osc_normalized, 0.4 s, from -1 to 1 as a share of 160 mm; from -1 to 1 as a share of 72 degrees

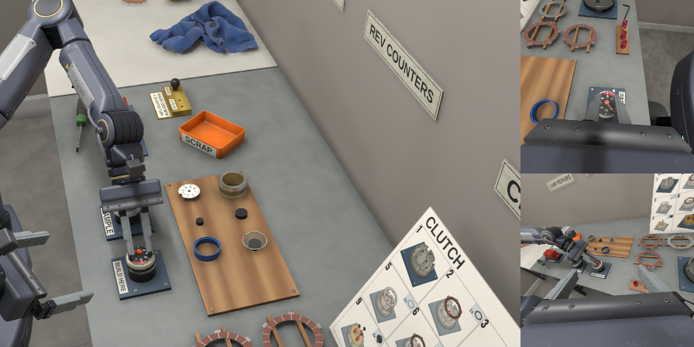R 275 -190 249, 68 56 -48, 51 -83 -24, 110. L 387 14 68, 8 -67 -74, -99 -11 0, 22. Camera 400 -949 1044, 16 75 -64, 98 -18 4

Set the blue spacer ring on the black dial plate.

[0.000, 0.000, 0.000, 0.000, 0.000, 0.000, -1.00, 0.040, 0.009, 0.102, 0.003, -0.001, 0.007, 0.60]
